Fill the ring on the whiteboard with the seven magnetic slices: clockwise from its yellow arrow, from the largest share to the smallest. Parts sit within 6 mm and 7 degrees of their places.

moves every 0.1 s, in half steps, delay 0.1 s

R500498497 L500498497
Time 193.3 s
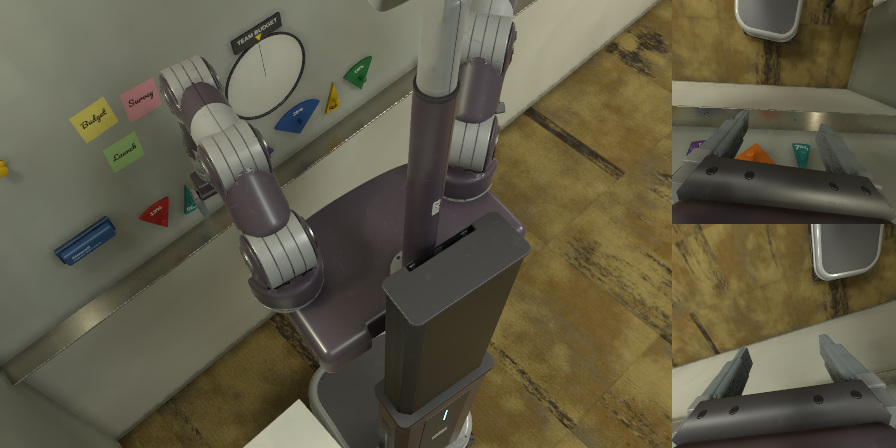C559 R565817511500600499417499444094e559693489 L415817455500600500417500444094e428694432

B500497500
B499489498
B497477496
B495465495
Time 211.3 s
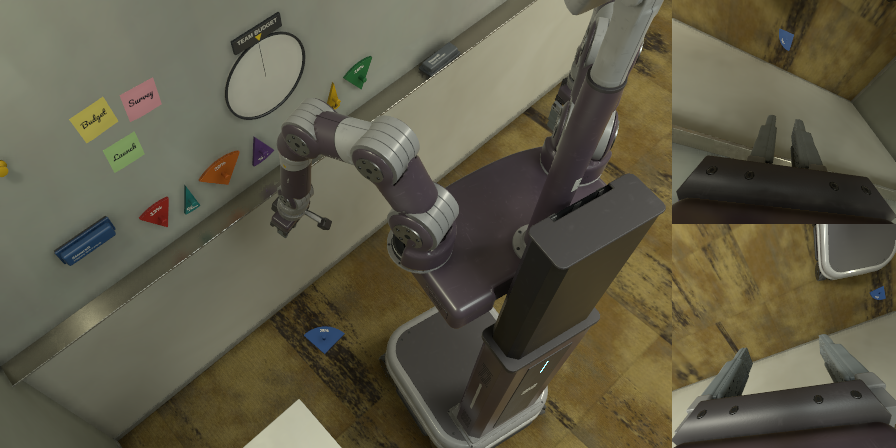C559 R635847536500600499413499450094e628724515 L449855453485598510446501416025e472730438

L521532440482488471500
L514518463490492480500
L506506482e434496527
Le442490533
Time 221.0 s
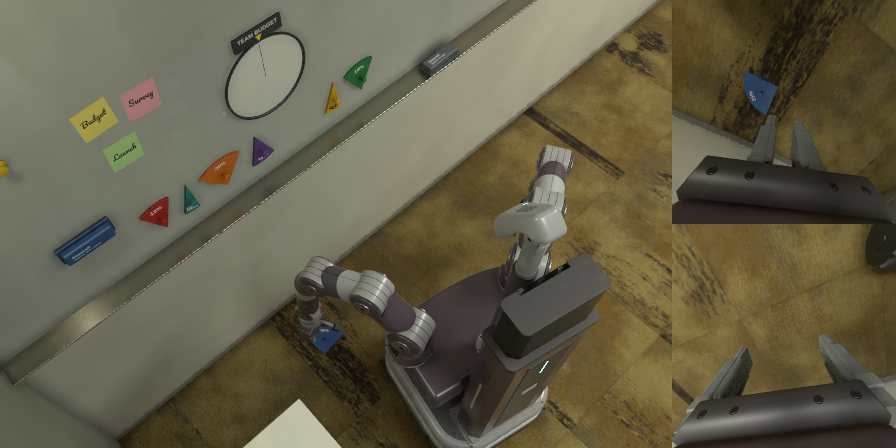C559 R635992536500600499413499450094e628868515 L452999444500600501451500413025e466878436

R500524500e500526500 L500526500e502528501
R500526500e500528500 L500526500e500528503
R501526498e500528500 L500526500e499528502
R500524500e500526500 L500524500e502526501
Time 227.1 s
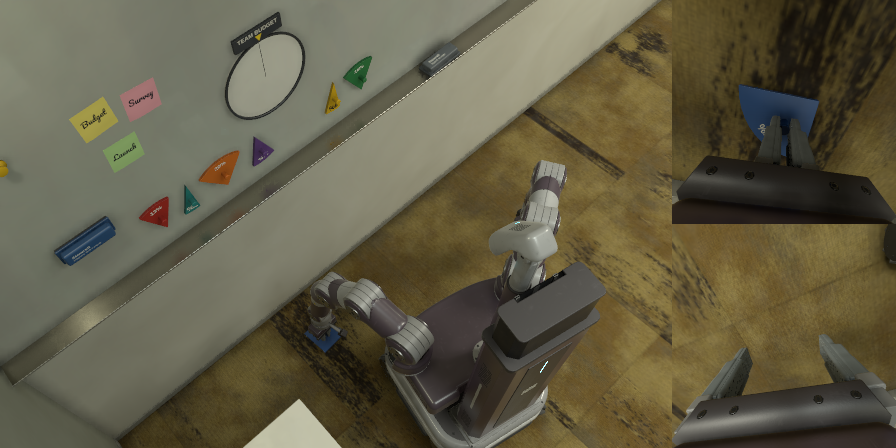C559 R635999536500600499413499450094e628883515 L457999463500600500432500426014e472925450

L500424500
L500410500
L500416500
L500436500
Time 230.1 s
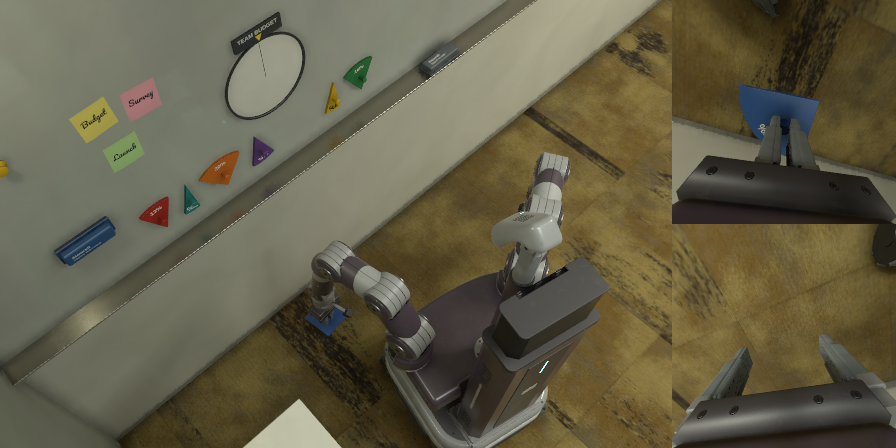C559 R636994536500600499413499450094e628869514 L463991456500600500436500423014e479865443

R500452497e500454500 L500452500e500454500
R500452500e500454500 L500452500e500454500
R500452500e500456500 L500452500e500456500
R500454500e500456500 L500454500e500456500
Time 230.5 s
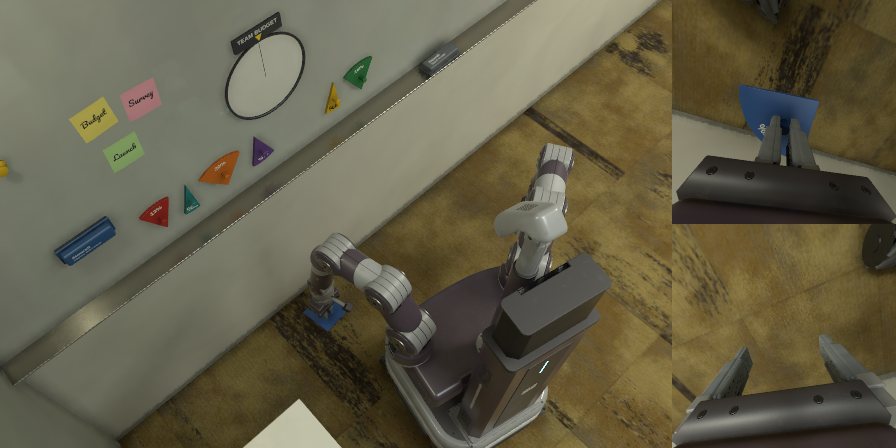C559 R636984536500600499413499450094e628859514 L463981456500600500436500423014e479855443

R501458498e500460500 L500458500e499460502
R500456500e500458500 L500456500e500458500
R498458499e500458500 L498458499e500460500
R498458499e500460500 L498458499e500460500
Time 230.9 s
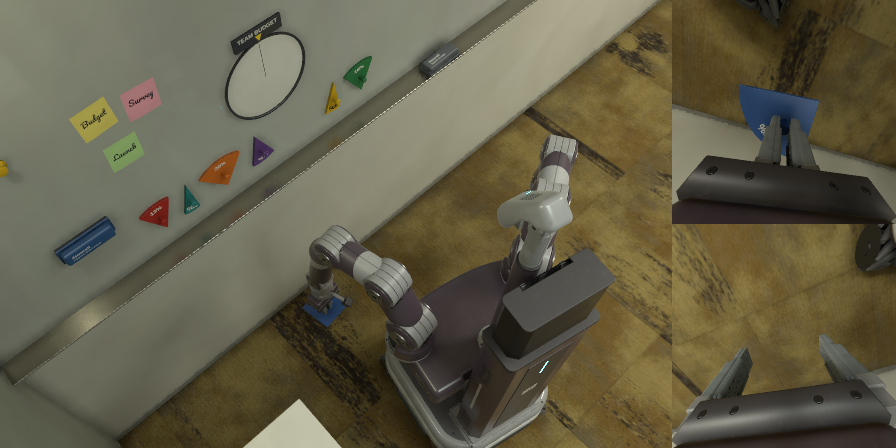C559 R636975536500600499413499450094e628850514 L463971456500600500436500423014e479846443

R501460498e500462500 L500460500e499462502
R501458498e500460500 L501458498e500460500
R500458500e500460500 L501460498e500462500
R500458500e500460500 L500460500e500462500
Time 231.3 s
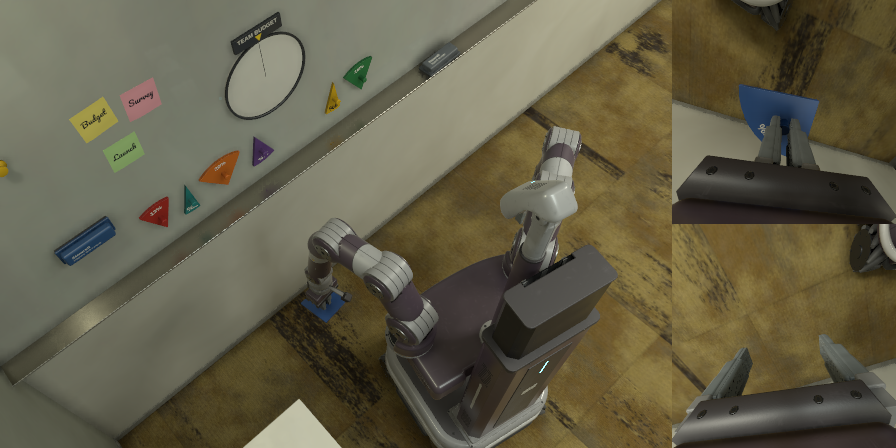C559 R635965536500600499413499450094e628842514 L463962456500600500436500423014e479838443

R500458500e500460500 L500458500e500460500
R500460497e500460500 L500458500e500460500
R498460499e500462500 L500460497e500462500
R500460500e500462500 L500462497e500462500
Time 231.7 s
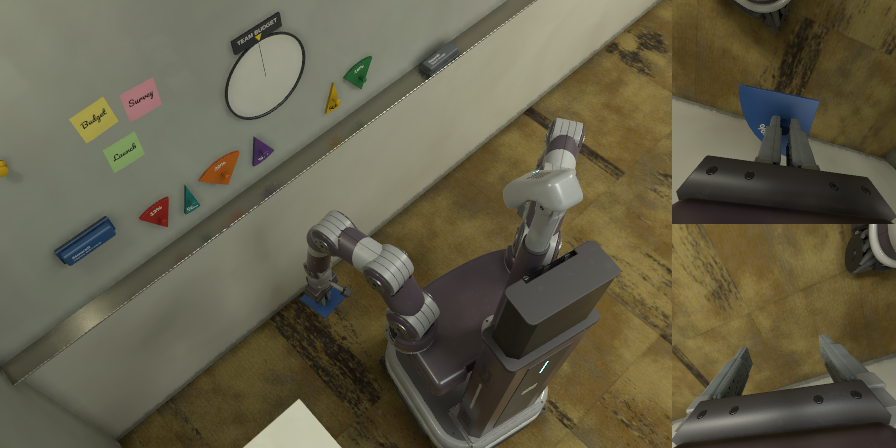C559 R635957536500600499413499450094e628834514 L463954456500600500436500423014e479829443

R500460500e500462500 L500460500e500462500
R501462498e502464501 L500462500e499464502
R501462498e502464501 L500462500e499464502
R500460500e500462500 L500460500e500462500
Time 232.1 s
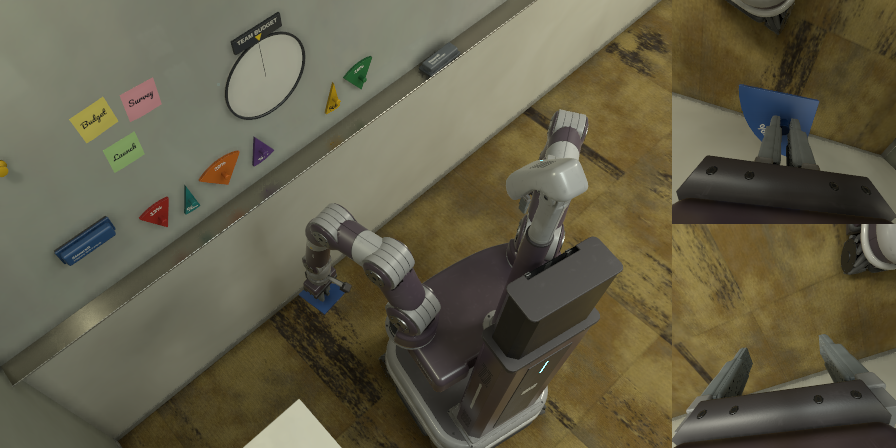C559 R636950536500600499413499450094e628826514 L463947456500600500436500423014e479821443

R500462500e500464500 L501462498e500464500
R498462499e500464500 L500462497e500464500
R500462497e500464500 L500462497e500464500
R501462498e500464500 L500462500e500464500
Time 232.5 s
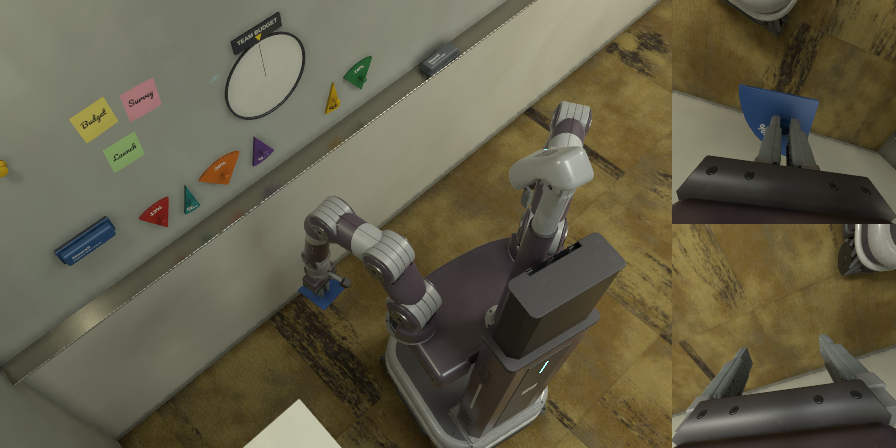C559 R635941536500600499413499450094e628818514 L463938456500600500436500423014e479814443

R501462498e500464500 L500464500e500466500
R500464500e500466500 L500464500e500466500
R500466500e499468502 L501466498e500466500
R500466500e500468500 L501466498e499468502
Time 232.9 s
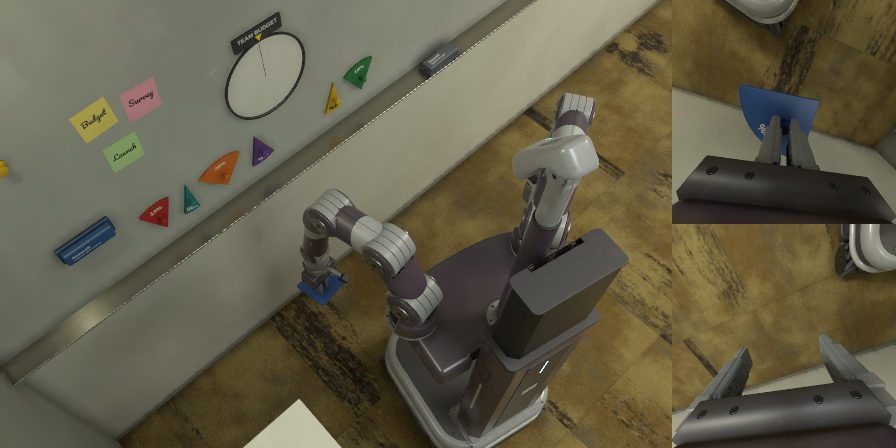C559 R636934536500600499413499450094e628811514 L463931456500600500436500423014e479806443

R498466499e500468500 L500466497e499468502
R500470497e500472503 L498470499e497472500
R500478497e502478504 L500480500e495480504
R501488498e502488504 L501488498e496488502
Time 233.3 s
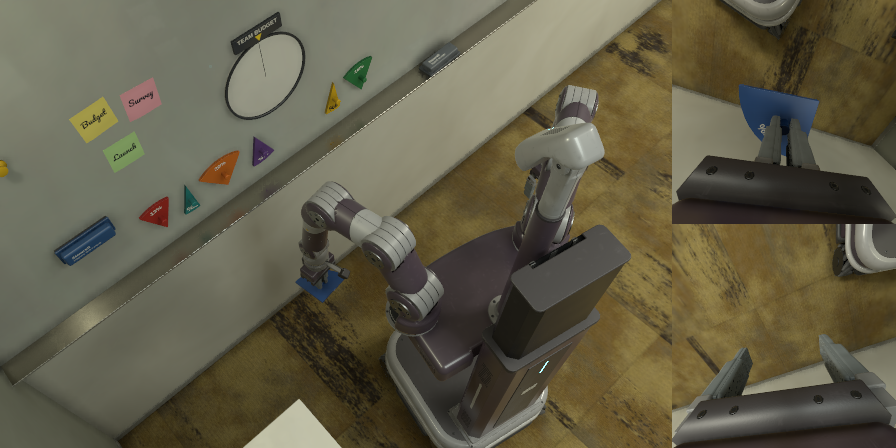C559 R635929536500600499413499450094e628805514 L463925456500600500436500423014e478801443

R500494500 Le499494502
hold
hold
hold
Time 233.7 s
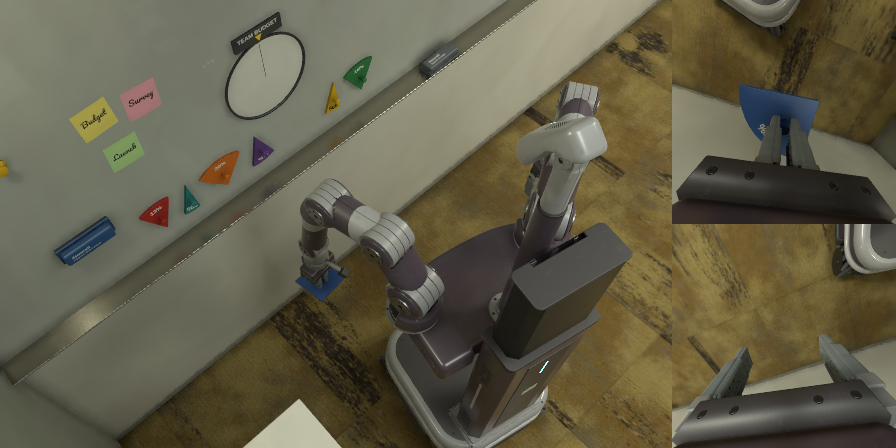C559 R635928536500600499413499450094e628804515 L463925456500600500436500423014e478800443

R501496498 L500496500
R501492498e500494500 L500492500e501494498
R500482500e500484500 L500484500e501486498
R500474500e500476500 L500474497e498476499
R498468499e500470500 L500468497e498468499
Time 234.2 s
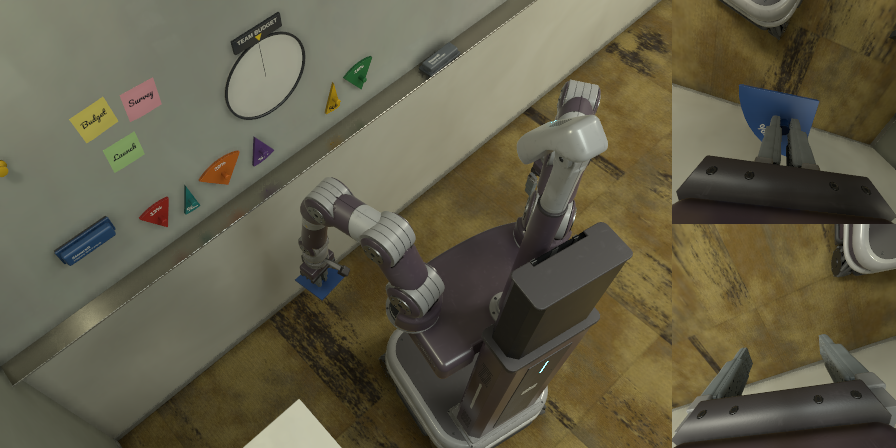C559 R635924536500600499413499450094e628801515 L463921456500600500436500423014e478797443

R500460497e500464497 L501462498e501464498
R501456498e498460496 L500456500e504460498
R501456498e498460496 L501456498e504458498
R500462500e500466500 L501462498e501466498
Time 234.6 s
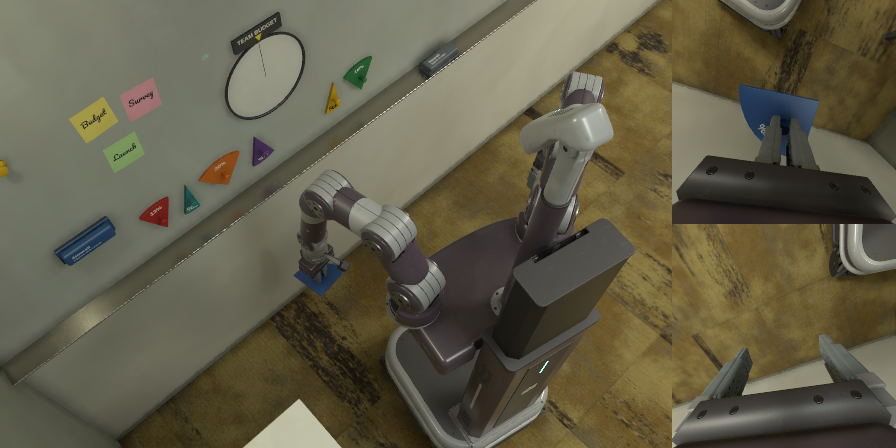C559 R636916536500600499413499450094e628793514 L464912456500600500436500423014e479789443

R500466500e499468502 L498468499e500470500
R500468500e500470500 L498468499e497468500
R500468497e500470500 L500466500e500468500
R500468497e500470500 L501468498e500470500
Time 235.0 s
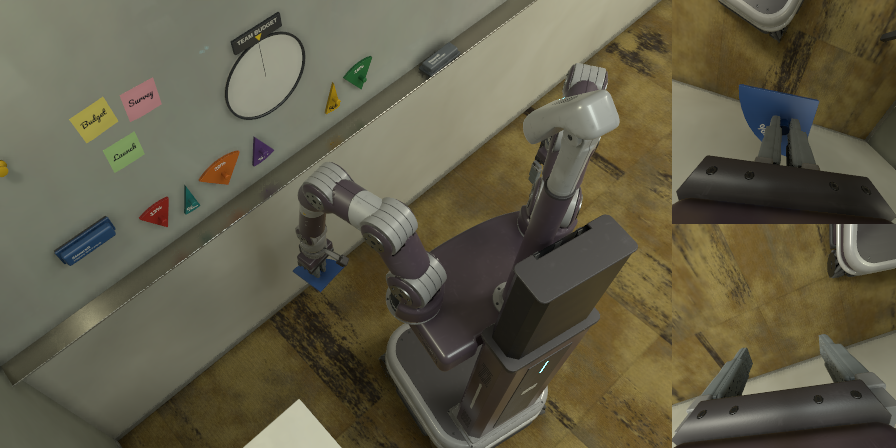C559 R635910536500600499413499450094e628786514 L463906456500600500436500423014e479782443

R500466497e500468500 L501466498e500470500
R500466500e500468500 L500468497e497468500
R500464500e500466500 L498464499e500468500
R501466498e500470500 L501466498e500470500
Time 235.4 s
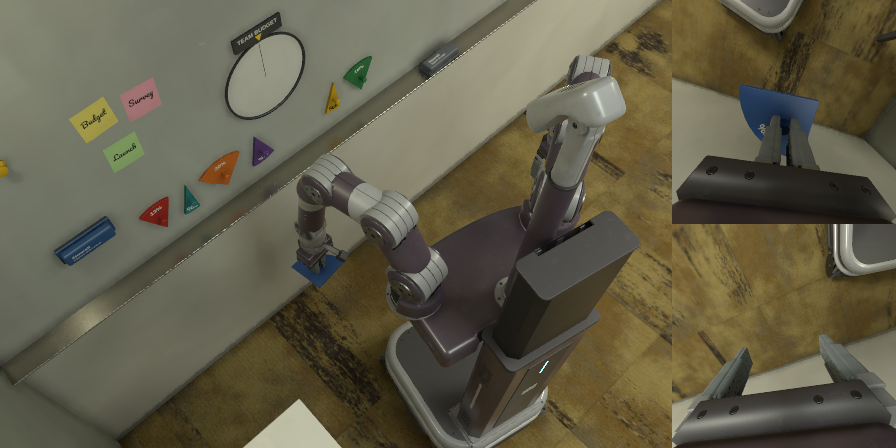C559 R635903536500600499413499450094e628780514 L463900456500600500436500423014e479775443

R501466498e500468500 L501466498e500468500
R501468498e499470502 L501468498e500470500
R498468499e499470502 L498468499e500470500
R498468499e500470500 L498468499e500470500
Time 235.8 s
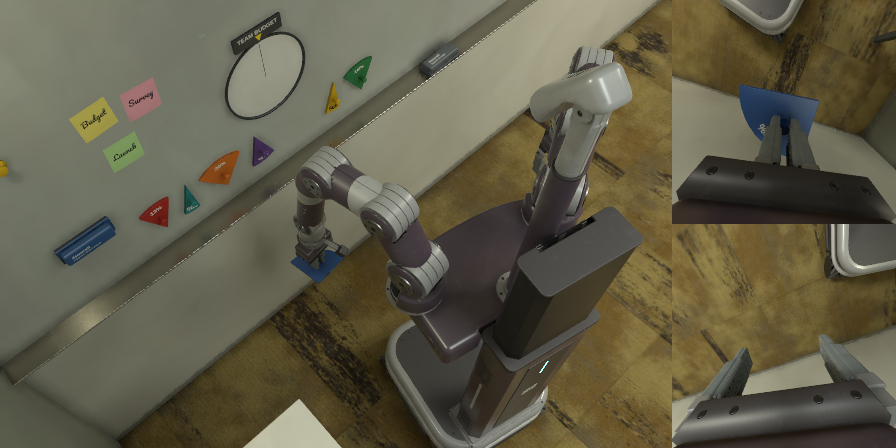C559 R635896536500600499413499450094e628773514 L463892456500600500436500423014e479769443

R501466498e500468500 L500468500e500470500
R501470498e500472500 L501470498e499470502
R501470498e500472500 L501470498e497470500
R498468499e499470502 L500468497e500470500
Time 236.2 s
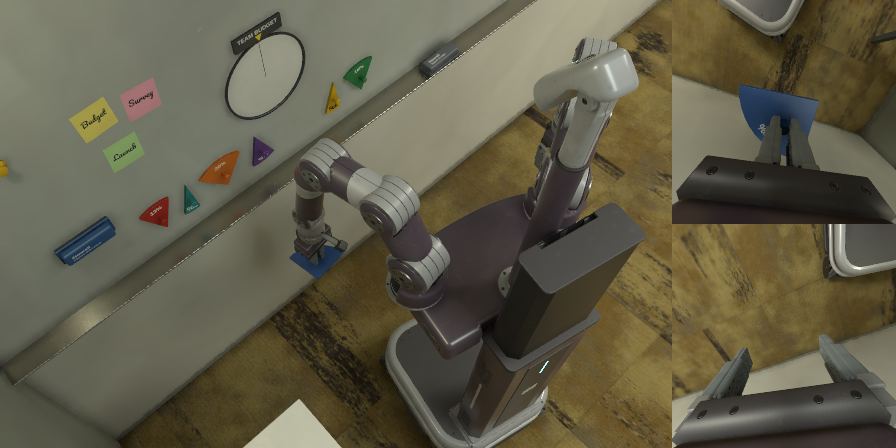C559 R636889536500600499413499450094e628767514 L463886456500600500436500423014e479762443

R498466499e500468500 L500466497e500468500
R500466497e500468500 L500466497e500468500
R501466498e500468500 L501466498e500470500
R501466498e500468500 L500466500e500470500
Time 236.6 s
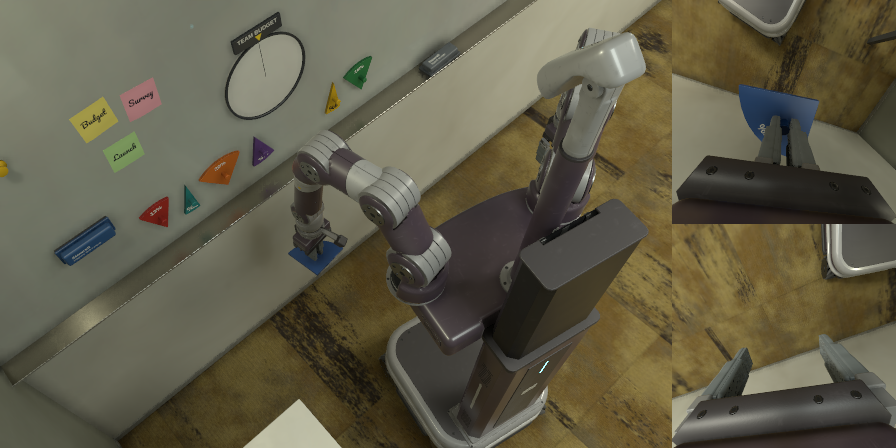C559 R635883536500600499413499450094e628760514 L463879456500600500436500423014e479756443

R500466500e500470500 L500468500e500468500
R500470497e499472502 L498472499e497472500
R500468497e500470500 L500468497e500470500
R501466498e500468500 L501466498e501468498
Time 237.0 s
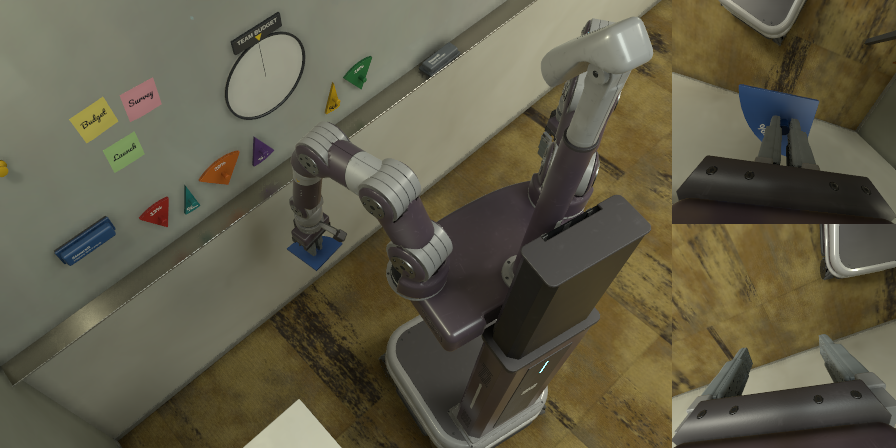C559 R635876536500600499413499450094e628753514 L463873456500600500436500423014e479749443

R501470498e500472503 L501470498e500472500
R498470499e499472502 L501468498e499470502
R498468499e500470500 L500468497e497468500
R501466498e500468500 L498466499e500468500
